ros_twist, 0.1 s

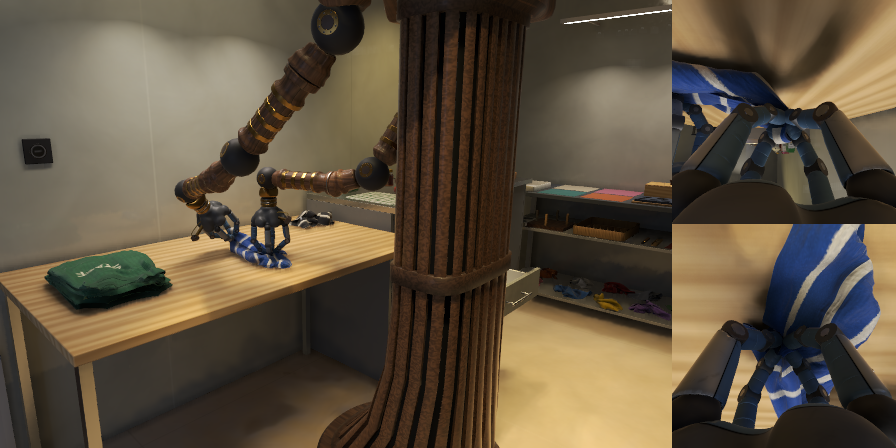R 626 51 818, 0 0 -100, 70 71 0, 10, tips 0 -17 172, 12 -1 169, -1 13 170, -13 -1 170. L 812 97 862, 13 -69 -71, 61 62 -50, 1, tips 0 12 175, 9 2 173, 2 -9 174, -10 3 174. Base. Camera -752 1102 1319, 68 -70 -22, -71 -70 0

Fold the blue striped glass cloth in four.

right_twist: {linear: {x: 0.000, y: 0.000, z: 0.000}, angular: {x: 0.00, y: 0.00, z: 0.00}}
right_gripper: {position: 0.000}
right_thumb: {thumb_x: 0.000, thumb_y: 0.011, thumb_z: -0.004}
right_index: {index_x: -0.011, index_y: -0.001, index_z: -0.004}
right_middle: {middle_x: -0.001, middle_y: -0.016, middle_z: -0.009}
right_ring: {ring_x: 0.016, ring_y: 0.005, ring_z: -0.007}
left_twist: {linear: {x: 0.000, y: 0.000, z: 0.000}, angular: {x: 0.00, y: 0.00, z: 0.00}}
left_gripper: {position: 0.000}
left_thumb: {thumb_x: 0.000, thumb_y: 0.000, thumb_z: 0.000}
left_index: {index_x: 0.000, index_y: 0.000, index_z: 0.000}
left_middle: {middle_x: 0.000, middle_y: 0.000, middle_z: 0.000}
left_ring: {ring_x: 0.000, ring_y: 0.000, ring_z: 0.000}
cmd_vel: {linear: {x: 0.000, y: 0.000}, angular: {z: 0.00}}
